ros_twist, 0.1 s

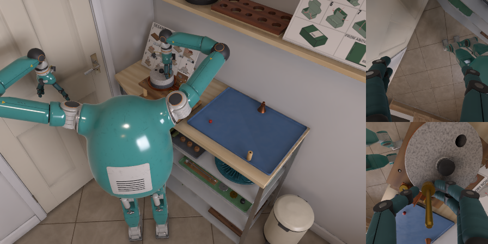R 407 -209 211, 0 0 -100, 98 -21 0, 28, tips 0 -23 145, 12 22 147, -12 22 146. L 252 378 239, 0 -1 -100, -35 -94 1, 126, tips 0 75 145, 12 -74 147, -12 -74 147. Base. Camera -903 -155 1198, 68 -7 -73, -11 -99 0

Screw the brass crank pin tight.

right_twist: {linear: {x: 0.000, y: 0.000, z: 0.000}, angular: {x: 0.00, y: 0.00, z: 0.00}}
right_gripper: {position: 0.024}
right_thumb: {thumb_x: 0.000, thumb_y: 0.030, thumb_z: 0.002}
right_index: {index_x: 0.000, index_y: -0.044, index_z: -0.001}
right_middle: {middle_x: 0.000, middle_y: -0.034, middle_z: -0.003}
left_twist: {linear: {x: 0.000, y: 0.000, z: 0.000}, angular: {x: 0.00, y: 0.00, z: 0.00}}
left_gripper: {position: 0.126}
left_thumb: {thumb_x: 0.000, thumb_y: 0.000, thumb_z: 0.000}
left_index: {index_x: 0.000, index_y: 0.000, index_z: 0.000}
left_middle: {middle_x: 0.000, middle_y: 0.000, middle_z: 0.000}
cmd_vel: {linear: {x: 0.000, y: 0.000}, angular: {z: 0.00}}
